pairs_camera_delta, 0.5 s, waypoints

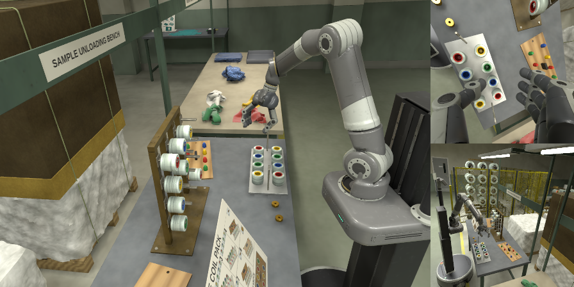R 192 -84 1404, -26 86 44, -86 -41 31, 67, tips 0 -46 176, 30 44 178, 0 44 178, -30 43 178. Base. Camera 902, -5 -87 -50

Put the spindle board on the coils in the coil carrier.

position x=-54 y=+34 z=+64 rotation rx=+17.6 ry=-35.5 rz=-17.3 grip=+1 index index_x=+0 index_y=+0 index_z=+0 middle middle_x=+0 middle_y=+0 middle_z=+0 ring ring_x=+0 ring_y=+0 ring_z=+0 | base forward=+1 left=+0 turn_left=+0.1
